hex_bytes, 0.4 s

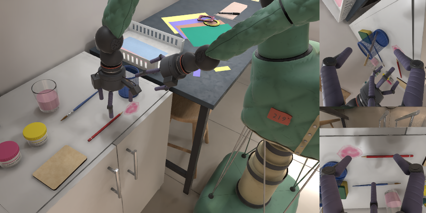R -125 598 653, -1 100 -2, -5 -2 -100, 102. L -18 544 757, -72 57 39, 50 82 -27, 102. Camera 656, 3 67 74, 100 -5 0

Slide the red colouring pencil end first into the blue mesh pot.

80D80088681081881A0008077FD84A8007FF800000
